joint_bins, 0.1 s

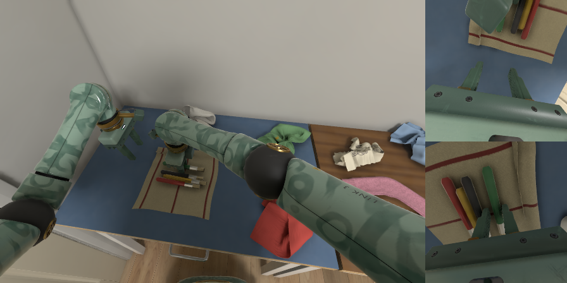R joints 64 -22 -78 29 81 -90 0, 486 105 797, 0 0 -100, 98 -19 0, 24. L joints 38 23 -18 84 94 -136 -30, 506 254 866, -3 -21 -98, -99 16 0, 50. Torso joints 354. Base. Head 0 52. Camera 136 0 1383, 62 0 -79, 0 -100 0

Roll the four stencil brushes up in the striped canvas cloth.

128 129 128 130 127 128 129 46 128 128 128 128 128 128 128 116 128 128 128 128 128 128
